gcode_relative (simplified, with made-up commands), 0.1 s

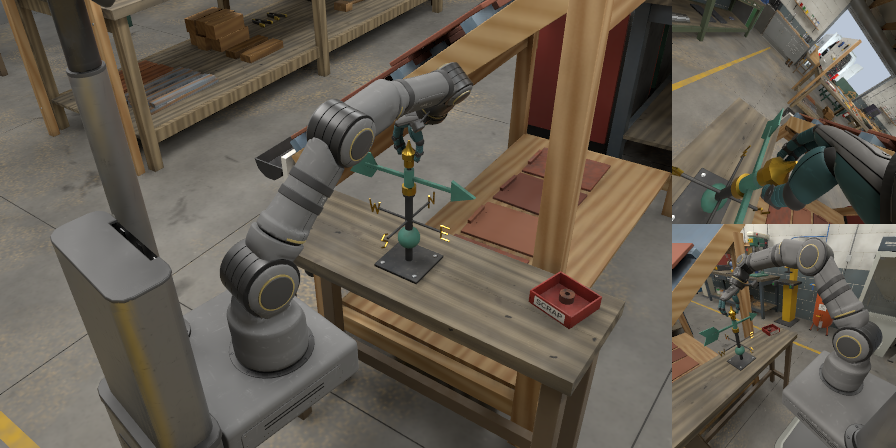R 549 129 1039, 0 -1 -100, 9 100 -1, 35, tips 13 15 104, 18 63 105, 4 63 105. Base. Camera -363 -721 1758, 51 63 -58, 74 -67 -6

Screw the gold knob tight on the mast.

G91 G1 X0.0 Y0.0 Z0.0 A0.0 B0.0 C0.0 S27.1
M100 (thumb) 0.1 1.5 0.0
M100 (index) 0.0 -1.8 0.0
M100 (middle) 0.0 -2.1 0.0
